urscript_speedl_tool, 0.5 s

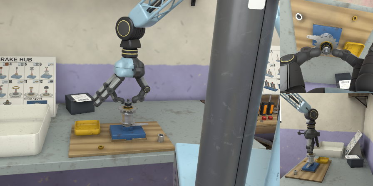R -32 302 927, 0 100 0, -95 0 -30, 28, tips 0 -27 158, 30 124 158, 0 25 160, -30 125 157. Camera 453, 1 27 96, 100 -4 0

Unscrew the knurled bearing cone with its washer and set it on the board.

speedl(in_tool([-0.001, 0.001, -0.001, 0.01, 0.00, 1.79]), a=5)
rq_move(208)
set_thumb([0.000, 0.000, 0.000])
set_index([0.000, 0.002, -0.002])
set_middle([0.000, 0.000, 0.000])
set_ring([0.000, 0.000, 0.000])
